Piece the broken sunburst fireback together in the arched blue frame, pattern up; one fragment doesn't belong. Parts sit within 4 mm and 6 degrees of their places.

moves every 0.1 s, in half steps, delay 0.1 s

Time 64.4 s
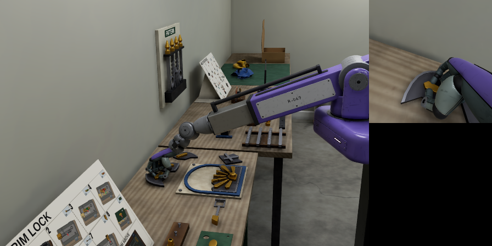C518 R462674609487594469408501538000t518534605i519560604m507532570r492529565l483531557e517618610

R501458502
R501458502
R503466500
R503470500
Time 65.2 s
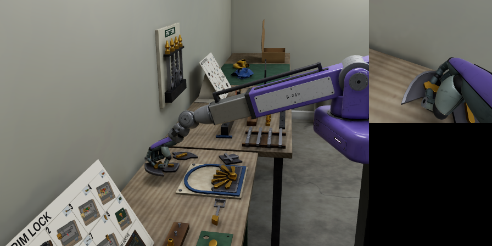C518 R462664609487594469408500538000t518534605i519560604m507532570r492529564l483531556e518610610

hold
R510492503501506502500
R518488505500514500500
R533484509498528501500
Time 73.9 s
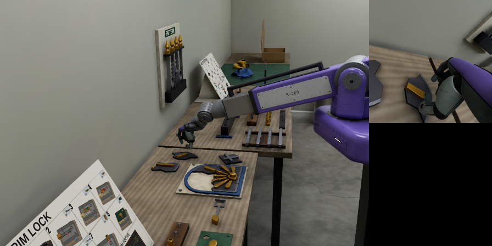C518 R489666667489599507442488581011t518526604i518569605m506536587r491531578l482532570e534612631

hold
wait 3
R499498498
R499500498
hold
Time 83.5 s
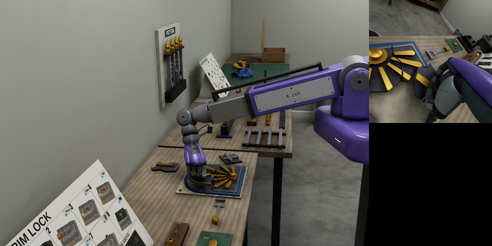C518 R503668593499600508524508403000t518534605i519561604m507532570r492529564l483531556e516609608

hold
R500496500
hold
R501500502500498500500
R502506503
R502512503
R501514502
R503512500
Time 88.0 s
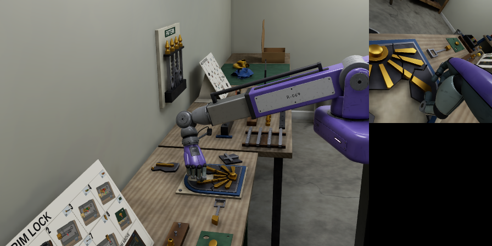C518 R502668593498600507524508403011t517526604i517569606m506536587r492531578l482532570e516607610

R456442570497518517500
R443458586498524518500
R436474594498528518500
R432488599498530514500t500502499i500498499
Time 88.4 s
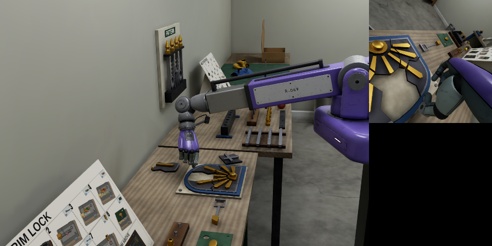C518 R493658607489599507511508401014t518525604i517571606m506536587r492531578l482532570e514600624

R432498599497528510500t500505498i500495498m500500499r500500498l501500499
R430508598496528505500t500501499i500499499m500501500r499500500l500500501
R431516597497528502500t500504499i500496499m500500498r500499498l500500499
R437526588496528501500t500499501i500501501m500501501r500500501l500501501
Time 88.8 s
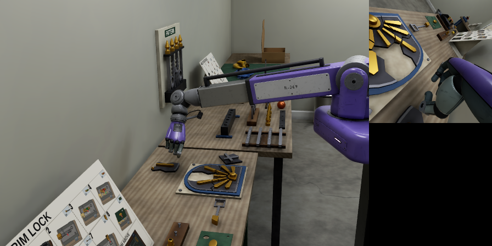C518 R479658626485599506492505400010t518528603i518569604m506536586r491531578l482532570e506602641

R446534577496522498500m500500501
R462538554496516498500
R479534532
R492522513
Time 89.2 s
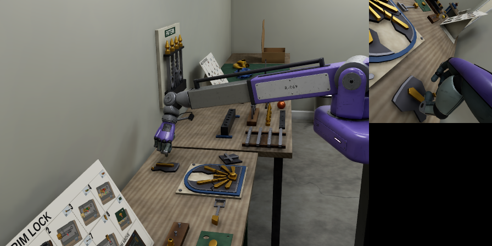C518 R470664638487599505479503402010t518527604i518569605m506536587r492531579l482533570e500607651

R498508504501502502500r500500499
hold
hold
hold
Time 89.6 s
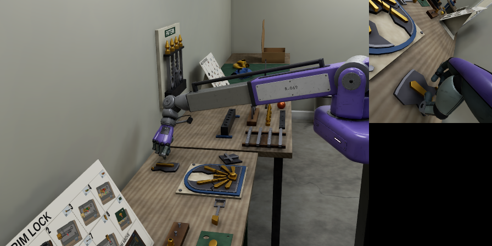C518 R469667640487599505477502403011t518527604i518569605m506536587r492531578l482533570e499610653

hold
R500510500496500491500
R498522501493500483500
R498532501493500480500
R500534500494500485500
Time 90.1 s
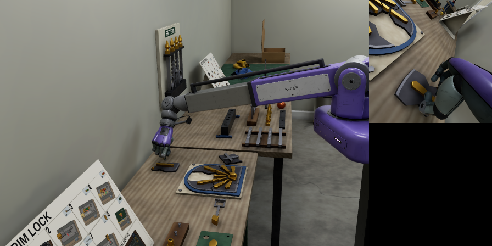C518 R469670640494600503477501403011t518527604i518569605m506536587r492532578l482533570e495613655

R502532499496500491500
R500526500
R500518500
R503514500
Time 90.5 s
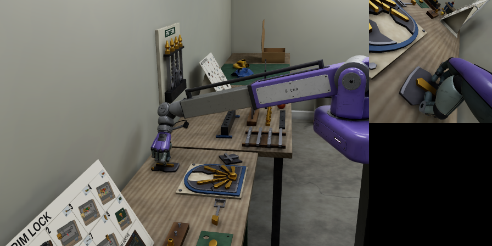C518 R469675640500600500477500403011t518527604i518569605m506536587r492532578l482533570e493618656

R503510500
R502508499
Rt500502500i500499500
R501506502t500505500i500496501
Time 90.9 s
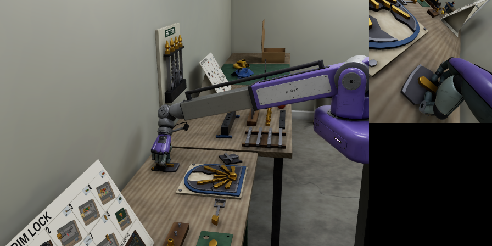C518 R469677640500600500477500403010t518527604i518568604m506536587r492532578l482533570e492620656

Ri500497501
Ri500497501
Rt500502500i500496501
hold
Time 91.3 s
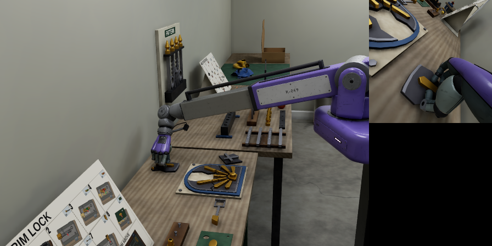C518 R469677640500600500477500403004t518532604i518565604m506536587r492532578l482533570e492620656

Rt500502500i500496501
Rt500502500i500496500
Rt500503500
Rt500501498i500498499
Rt501508496i502492496m500499497r500499496l501499497
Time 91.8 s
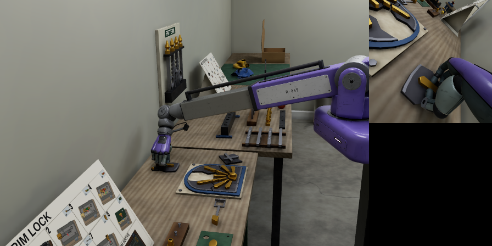C518 R469677640500600500477500403000t517534604i519561604m506536587r492532578l482533570e492620656

Rt502514492i503486492m501498496l501499496
Rt502515492i503485492m501498496r500499496l502499496
Rt502516491i503484491m500498496r500499496l502500496
Rm500498496r500499496l502500496
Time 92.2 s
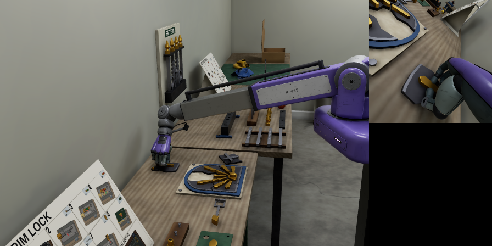C518 R469677640500600501477500403000t518535603i519560603m507534582r492530574l483532565e492620656

Rt502516491m500499496r500499496l501499496
Rm500499496r500499496l500499496
Rm500499496r500499496l500499496
Rm500499496r500499496
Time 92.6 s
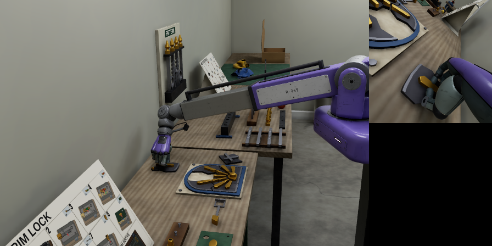C518 R469677640500600501477501403000t518535604i519560603m507532577r492529570l483531560e492620656

Rm500499496r500499496l500500497
Rm500499496r500500496
hold
Rm500500497r500500497
R502502499
R502500499
R502494499m500501499r500501498
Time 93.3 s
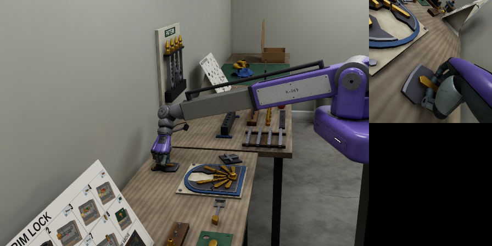C518 R469677640500600501477501403000t518535604i519560603m507531571r492528565l483531557e492620656

R502488499
R500480500
R500472500
R502466499
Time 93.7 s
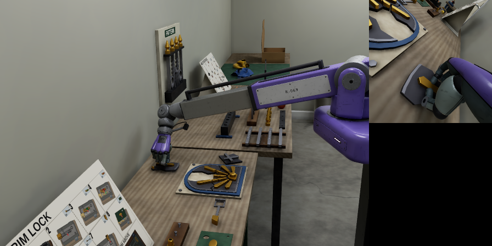C518 R469676640500600501477501403000t518535605i519559604m507532570r492529564l483531556e493618655

R502458499t502517489
R502454499
R503456500
R504464499
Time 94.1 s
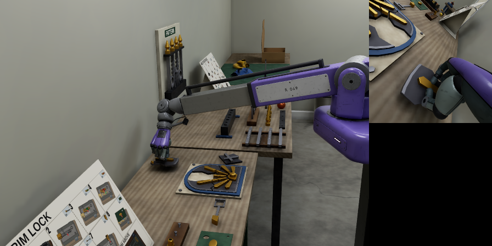C518 R468669640500600501477501403000t518535605i519559604m507532570r492529564l483531556e493611655

R503470500
R502478499
R502484499
R502490499
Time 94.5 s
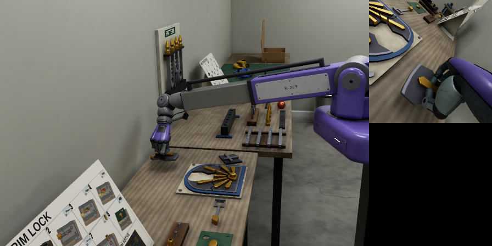C518 R469664640500600501477501403000t517535605i519559604m507532570r492529564l483531556e493608655

hold
hold
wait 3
R504494499
hold
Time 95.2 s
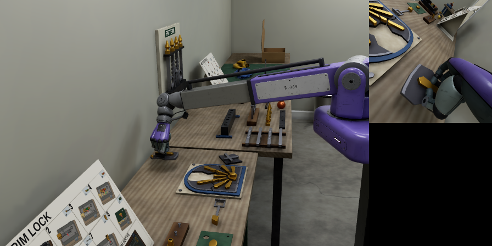C518 R469664640500600501477500403000t517535605i519559604m507532570r492529564l483531556e493608655

hold
hold
R510492493500504500500
R517490486500512500500
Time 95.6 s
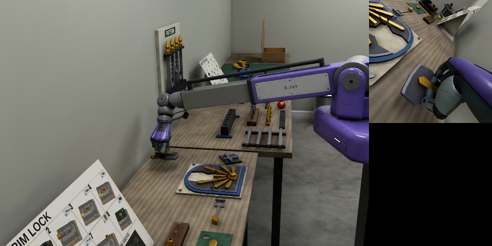C518 R469664640500600501477500403000t517535605i519559604m507532570r492529564l483531556e494608655

R527488479500528500500
R530488474502544499500
R534488471502558499500
R534488471500566500500
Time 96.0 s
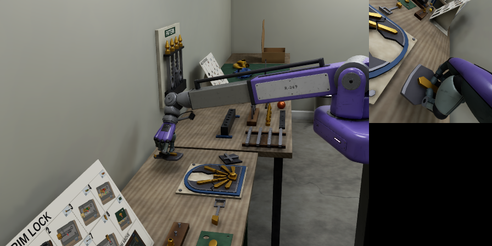C518 R474663635501600501452502412000t517535605i519559604m507532570r492529564l483531556e505606649

R533488474500568500500
R532488475500568500500
R530490474502568499500
R529492475503568500500t503517488i503486491
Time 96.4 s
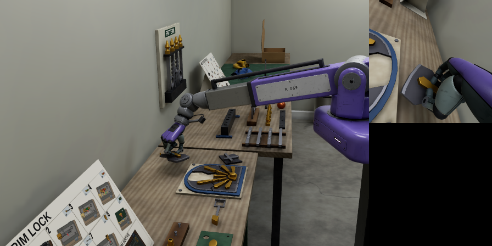C518 R479662631502600501422502438000t517535605i519559604m507532570r492529564l483531556e518605640

R527492476503568500500
R528492478500568500500
R527492479500568500500
R527494479502568499500
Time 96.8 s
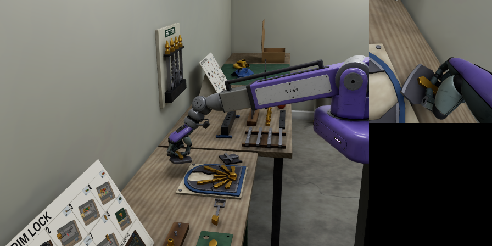C518 R485661626503600500401503484000t518535605i519560604m507532570r492529564l483531556e533603624

R526494477502568499500
R526496477502570499500
R525496480500570500500
R525496480500568500500
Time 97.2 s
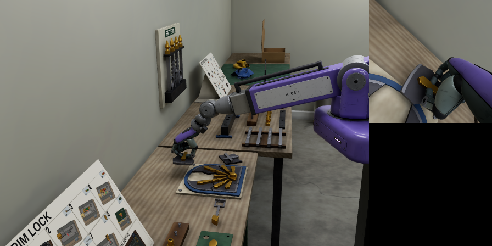C518 R490661622503600499404503529000t518535605i519560604m507532570r492529564l483531556e539602609

R525496480500568500500
R525496480500568497500
R523498481500570497500
R523498481500570497500
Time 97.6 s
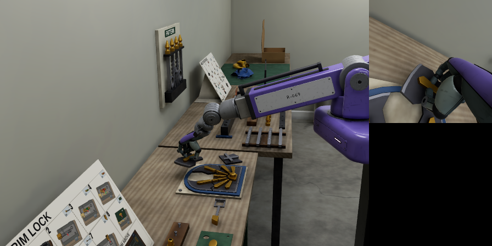C518 R495661618503600498427504568000t518535605i519560604m507532570r492529564l483531556e539602597

R525500483502570499500
R526502482499570498500
R526504482499570498500
R525504480499570498500
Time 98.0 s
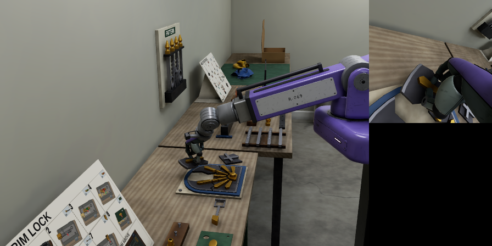C518 R499662614501600496465504594000t518535605i519560604m507532570r492529564l483531556e536603588

R525506480500570497500
R526510482499570498500
R525514483499562498500
R521516485499552498500
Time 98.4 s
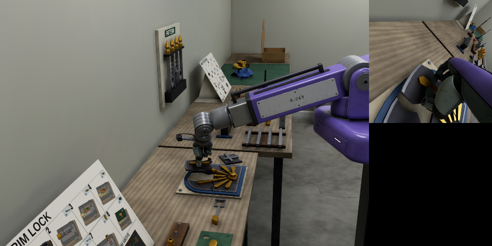C518 R504664611499600496508505600000t518535605i519560604m507532570r492529564l483531556e530605583

R516518489498538497500
R511516492498524497500
R506510498
hold
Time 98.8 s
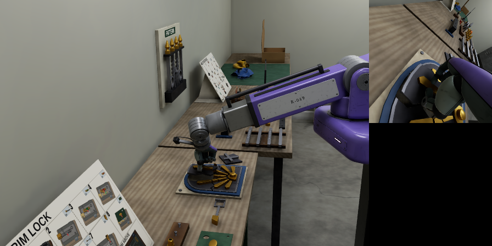C518 R506668609499600495527505596000t518535605i519560604m507532570r492529564l483531556e526608582

hold
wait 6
R500500500500498500500
R498506501499496498500
R500510500499496498500t501517487
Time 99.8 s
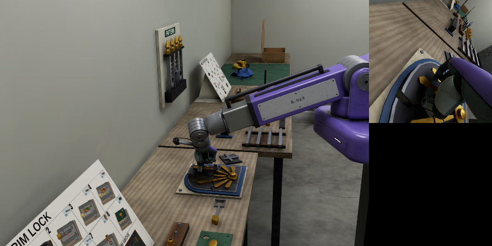C518 R506669609500600495526505596000t518535605i519560604m507532570r492529564l483531556e526609582

R500512500
R503512500
R503510500
R504508502
